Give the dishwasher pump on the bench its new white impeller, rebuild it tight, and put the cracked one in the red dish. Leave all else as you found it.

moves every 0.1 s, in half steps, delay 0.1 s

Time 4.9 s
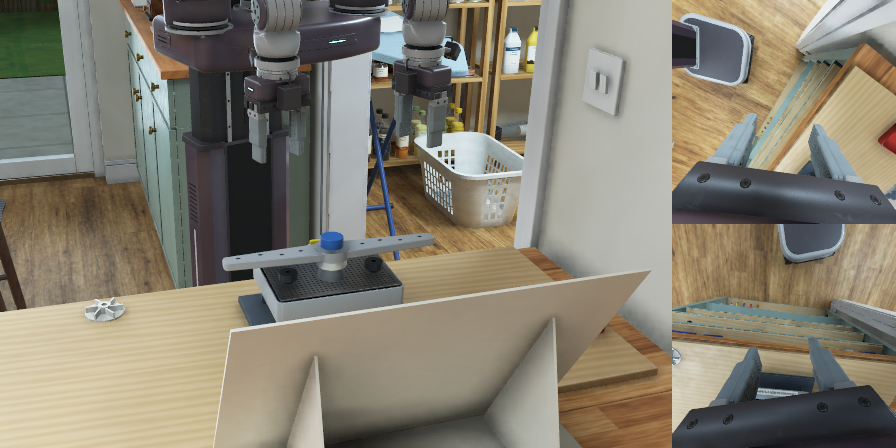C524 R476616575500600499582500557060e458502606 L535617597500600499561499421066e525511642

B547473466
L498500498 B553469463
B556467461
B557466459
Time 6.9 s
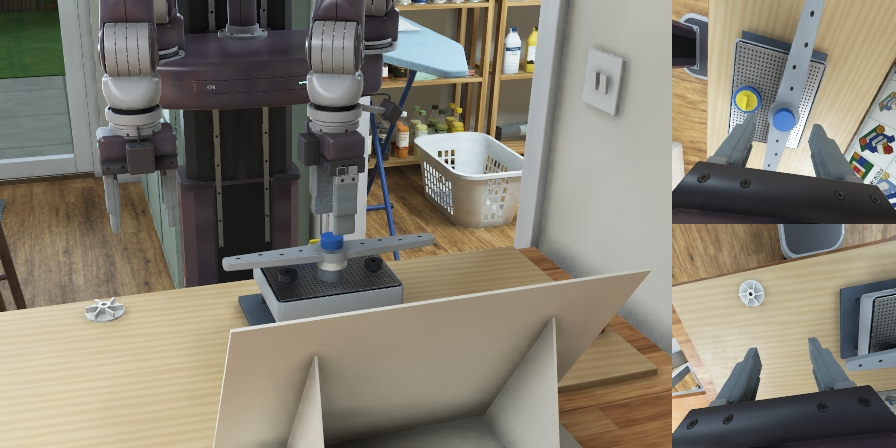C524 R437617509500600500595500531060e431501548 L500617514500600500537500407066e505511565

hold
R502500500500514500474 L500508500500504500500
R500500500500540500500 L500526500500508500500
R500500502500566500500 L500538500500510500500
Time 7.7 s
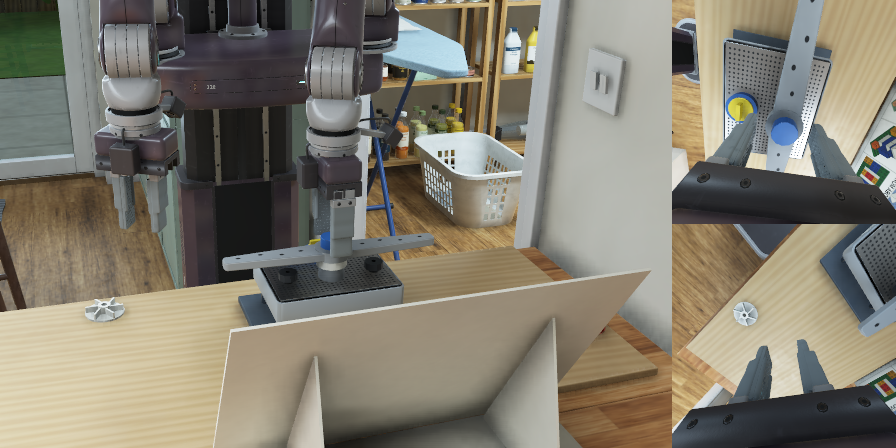C524 R437618509500600500587500451034e431502547 L500627514500600500531500405066e504518561

R500500502500602500500 L502508502500500500460
R500502502500602500500 L500500502500500500460
R500502502500602502500 L499500504500500500490
R500502502498602502500 L499500504500524500490
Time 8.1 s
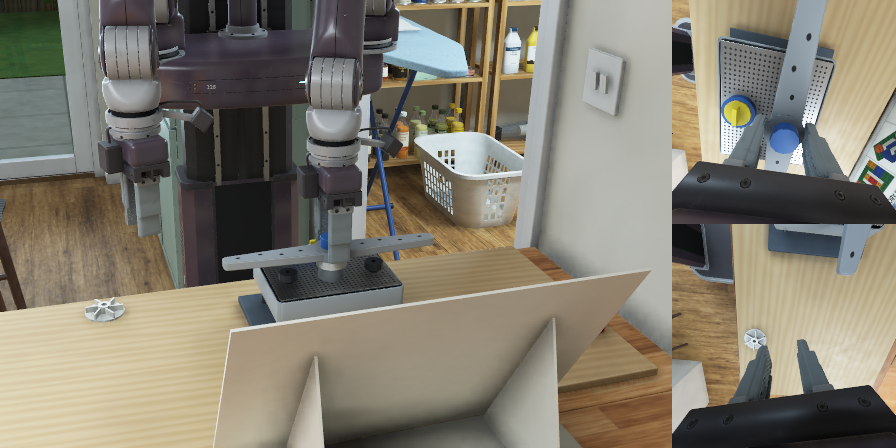C524 R437619509500600500539500408034e431503547 L500629514501600500531500405047e504519561

R500502502498602500500 L499498504500566500490
R500502502500592500500 L499498504500598500500
R500500502500574500500 L499498504500608500500
R499498504500548500500 L501498504500608500500
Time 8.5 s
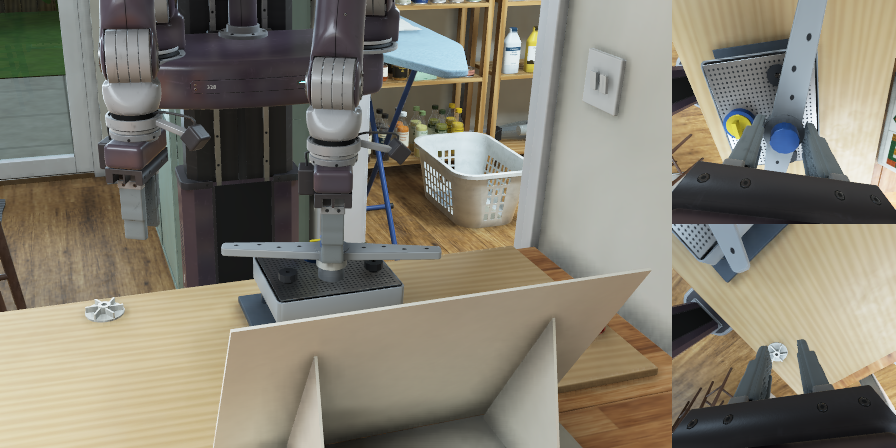C524 R437619509500600500471500404034e431503547 L500629514500600500480500402047e504519561

R499498504500522500500 L499498504500608498500
L499498504500608498500
L501500504500610500500
L501500506500586500514
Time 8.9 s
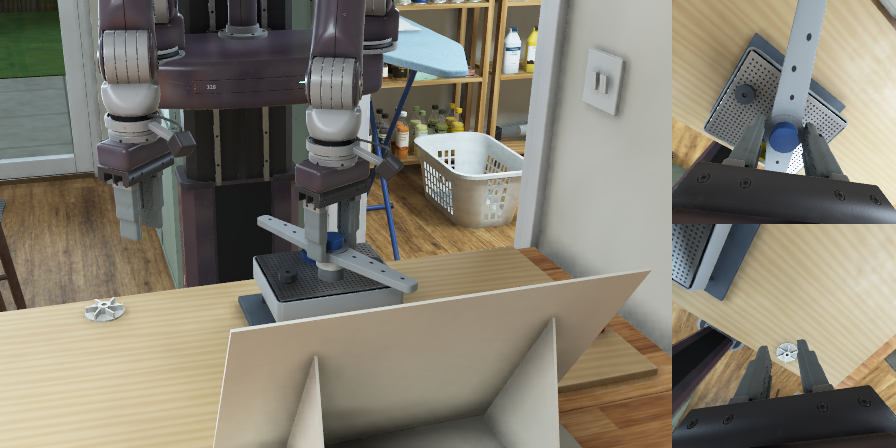C524 R436619509500600500456500410034e431503547 L500629514500600499411500455047e505519561

L501500506500540500500
L499498504500510500500
hold
L502488502
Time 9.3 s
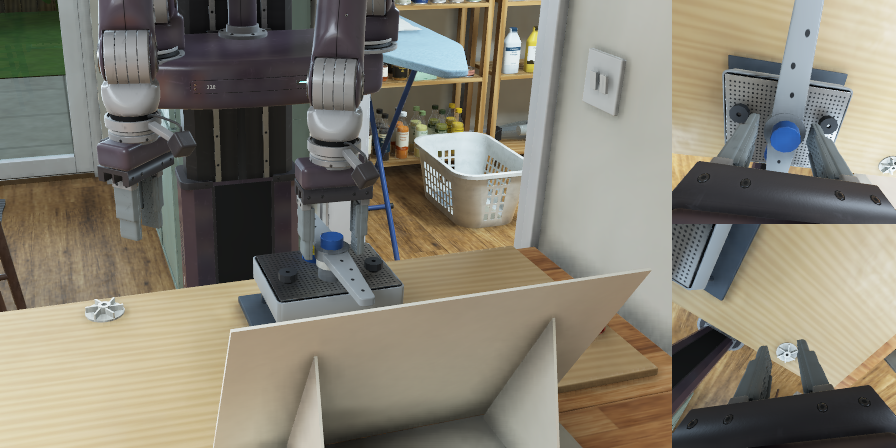C524 R436619509500600500456500410034e431503547 L500629514500600500404500473061e505519561

L502474502
L502462502
L499460504
L517466509500492500500
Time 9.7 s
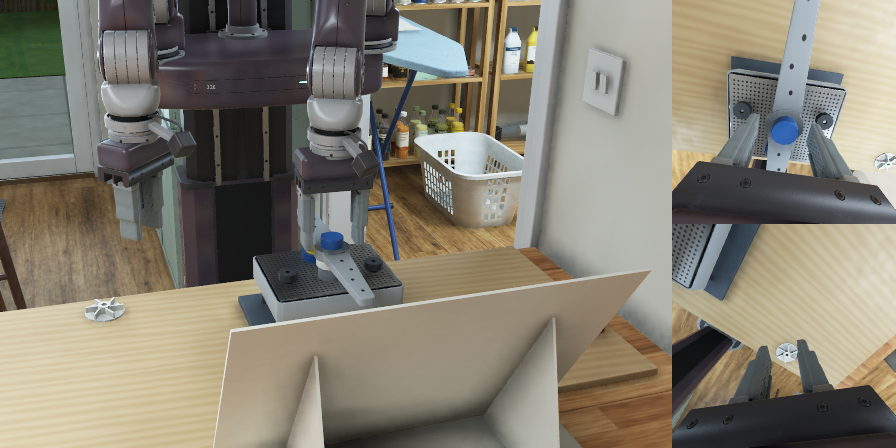C524 R436619509500600500456500410034e431503547 L500623514500600499404500472061e505514563

L546476517500476500500
L567488523500466500473
L571502525502464500500
L553508521502474500500
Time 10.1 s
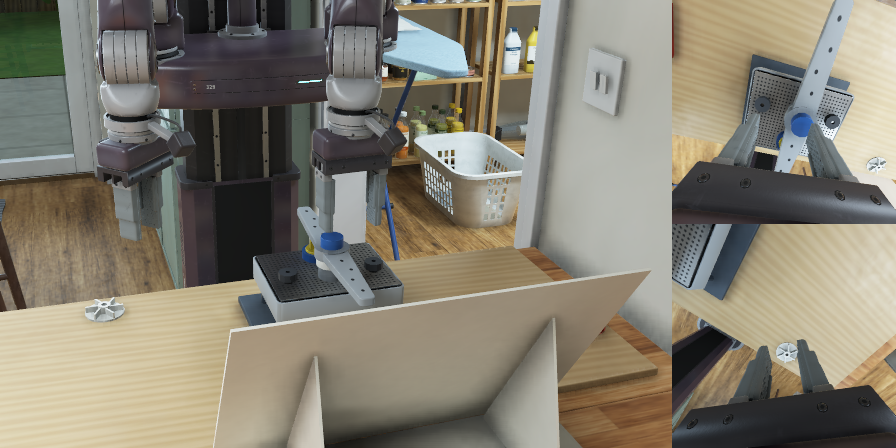C524 R436619509500600500456500410034e431503547 L510619518500600499411499455035e512510565

L525504510500488500500
hold
hold
hold
